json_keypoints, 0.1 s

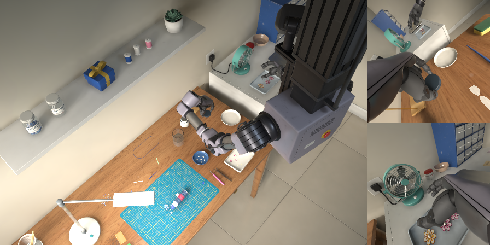R 582 -375 139, 54 60 -59, 74 -67 0, 72, tips 15 3 124, 24 90 126, 5 90 125, -11 40 66, -27 38 60. L 540 80 113, 0 1 -100, -17 99 1, 27, tips 15 -16 124, 23 -72 126, 5 -45 63, -12 -42 56, -28 -40 51. Base. Camera -467 802 1719, 51 -29 -81, -54 -84 -5
{"right": {"points": [517.2, -446.9, 209.9, 547.8, -344.5, 138.6, 616.0, -405.9, 138.7], "thumb": [15.1, 3.4, 124.4], "index": [24.4, 90.3, 125.8], "middle": [5.0, 90.0, 125.3], "ring": [-11.3, 40.1, 66.3], "little": [-27.0, 37.6, 59.6]}, "left": {"points": [540.1, 79.0, 233.3, 536.3, 103.0, 113.4, 544.3, 56.5, 113.2], "thumb": [14.6, -16.4, 124.4], "index": [22.7, -72.3, 125.6], "middle": [5.0, -45.0, 63.4], "ring": [-11.7, -42.2, 56.4], "little": [-27.6, -39.6, 50.7]}, "base": [0.0, 0.0, 0.000]}

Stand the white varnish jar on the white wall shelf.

{"right": {"points": [517.2, -446.5, 209.8, 547.9, -344.2, 138.5, 615.8, -405.4, 138.7], "thumb": [15.3, 3.7, 124.4], "index": [24.6, 90.4, 125.8], "middle": [5.0, 90.2, 125.3], "ring": [-11.3, 40.7, 66.0], "little": [-27.1, 37.7, 60.2]}, "left": {"points": [540.0, 79.5, 233.2, 537.5, 96.1, 113.3, 542.9, 64.5, 113.1], "thumb": [16.3, -31.1, 122.4], "index": [21.8, -58.5, 122.6], "middle": [5.0, -45.0, 63.3], "ring": [-11.6, -42.3, 56.3], "little": [-27.4, -39.7, 50.6]}, "base": [-4.2, 11.4, 0.019]}
